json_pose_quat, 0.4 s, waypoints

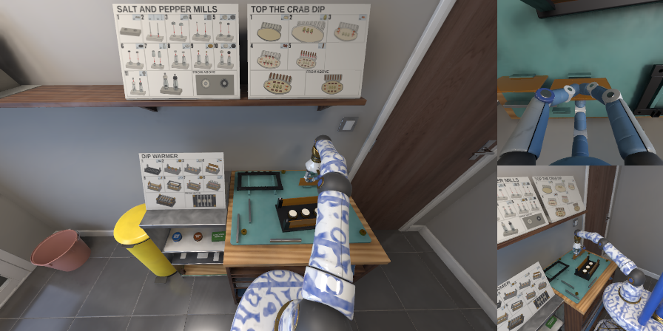R 682 -208 80, 2 0 -100, 52 86 1, 0, tips 0 -8 145, 6 2 145, -9 5 146. Base. Camera 25 149 755, 76 -1 -65, -2 -100 0
{"arm": {"position": [0.682, -0.208, 0.080], "rotation": [0.010, 0.268, 0.963, 0.003], "gripper": 0.000, "thumb": [0.000, -0.008, 0.145], "index": [0.006, 0.002, 0.145], "middle": [-0.009, 0.005, 0.146]}, "base": [0.000, 0.000, 0.000]}

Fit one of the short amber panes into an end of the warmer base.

{"arm": {"position": [0.646, -0.176, 0.117], "rotation": [0.010, 0.387, 0.922, 0.008], "gripper": 0.014, "thumb": [0.000, 0.009, 0.135], "index": [-0.016, -0.009, 0.128], "middle": [0.015, -0.009, 0.129]}}
